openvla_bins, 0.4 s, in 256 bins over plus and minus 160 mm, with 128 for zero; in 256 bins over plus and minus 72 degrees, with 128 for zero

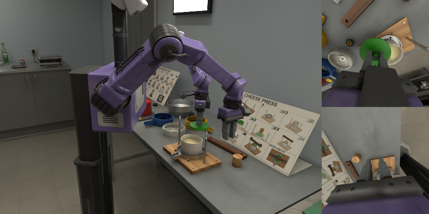R 272 115 969, -2 95 32, -87 14 -47, 22. L 192 74 1197, -1 95 33, -24 32 -92, 21. Base. Camera 620, 1 -95 -32

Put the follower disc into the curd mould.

128 129 128 128 128 128 61 107 152 106 128 130 128 1 128 128 128
